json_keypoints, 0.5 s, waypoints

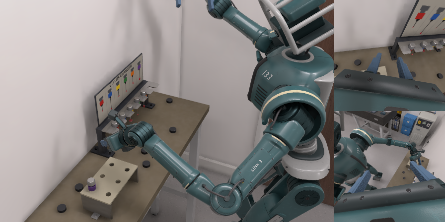R 377 -80 532, -21 77 -61, 89 41 21, 110. L 618 219 159, 64 -49 -59, -62 -79 0, 44. Base. Camera 285 1154 982, 12 -80 -59, -99 -15 1
{"right": {"points": [402.6, -172.4, 604.2, 319.8, -106.8, 517.8, 435.2, -53.7, 545.3]}, "left": {"points": [542.0, 278.3, 229.8, 598.5, 193.7, 158.4, 638.0, 244.4, 158.7]}, "base": [0.0, 0.0, 0.000]}

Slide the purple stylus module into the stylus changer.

{"left": {"points": [563.8, 464.0, 221.4, 598.5, 371.2, 146.3, 647.9, 412.3, 145.9]}}
